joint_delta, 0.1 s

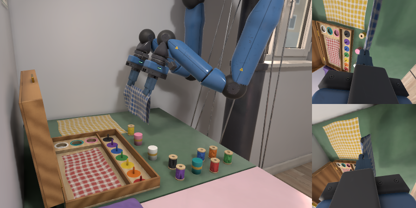R joints -1 -11 139 0 -108 91, 397 -212 182, 34 0 -94, -94 1 -34, 2. L joints -47 6 120 -15 -112 -51, 395 -42 180, 34 0 -94, -94 0 -34, 2. Torso joints 706. Base. Camera 814 795 410, -46 -84 -29, -88 47 5

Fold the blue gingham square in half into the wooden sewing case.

R501500499501504500503 L500500501495501498503
